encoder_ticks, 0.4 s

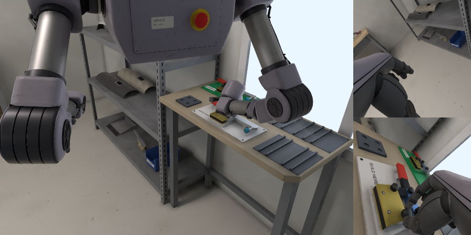R joints -44 9 113 -42 -38 64, 247 -370 51, 14 -16 -98, 85 -48 20, 4, tips 14 33 124, 21 59 125, 5 45 63, -12 43 55, -28 40 51. L joints -59 14 140 -2 -44 16, 180 300 116, 0 0 -100, -100 0 0, 96, tips 15 12 123, 26 -105 124, 5 -106 125, -16 -106 122, -40 -102 103. Torso joints 629. Base. Camera -663 224 628, 81 -31 -49, -36 -93 0
1551,2145,3333,1569,1621,2772,4,14,33,124,21,59,125,5,45,63,-12,43,55,-28,40,51,1374,2207,3635,2022,1551,2226,96,15,12,123,26,-105,124,5,-106,125,-16,-106,122,-40,-102,103,629,0,0,2048

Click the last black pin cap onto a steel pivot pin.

1574,2153,3351,1664,1569,2690,0,19,51,118,19,40,117,5,44,63,-12,42,56,-28,40,51,1375,2207,3636,2022,1551,2225,96,15,12,123,26,-105,124,5,-106,125,-16,-106,122,-40,-102,103,629,0,0,2048
